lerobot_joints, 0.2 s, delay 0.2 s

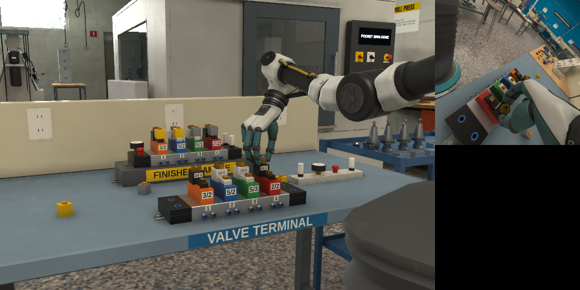R joints 67 15 41 46 -110 -88, 602 -280 114, 0 0 -100, 1 100 0, 29, tips 15 25 124, 24 69 126, 6 69 125, -10 40 66, -22 39 60. Torso joints 354. Base. Camera -50 490 323, 72 -67 -17, -68 -73 0
{"j1.pos": 66.9, "j2.pos": 15.2, "j3.pos": 41.5, "j4.pos": 45.7, "j5.pos": -110.3, "j6.pos": -88.2, "grip.pos": 30, "thumb_x.pos": 14.7, "thumb_y.pos": 25.3, "thumb_z.pos": 124.3, "index_x.pos": 24.1, "index_y.pos": 69.2, "index_z.pos": 125.7, "middle_x.pos": 5.9, "middle_y.pos": 69.2, "middle_z.pos": 125.3, "ring_x.pos": -9.7, "ring_y.pos": 40.1, "ring_z.pos": 66.2, "little_x.pos": -21.6, "little_y.pos": 38.7, "little_z.pos": 59.8, "t1.pos": 354.1, "forward.pos": 0.0, "left.pos": 0.0, "turn_left.pos": 0.0}

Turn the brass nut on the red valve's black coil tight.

{"j1.pos": 73.7, "j2.pos": 14.0, "j3.pos": 28.3, "j4.pos": 41.5, "j5.pos": -108.9, "j6.pos": -98.2, "grip.pos": 30, "thumb_x.pos": 15.0, "thumb_y.pos": 25.7, "thumb_z.pos": 124.3, "index_x.pos": 24.4, "index_y.pos": 68.7, "index_z.pos": 125.8, "middle_x.pos": 5.8, "middle_y.pos": 69.3, "middle_z.pos": 125.3, "ring_x.pos": -9.7, "ring_y.pos": 40.1, "ring_z.pos": 66.2, "little_x.pos": -21.5, "little_y.pos": 38.7, "little_z.pos": 59.9, "t1.pos": 354.1, "forward.pos": 0.0, "left.pos": 0.0, "turn_left.pos": 0.0}
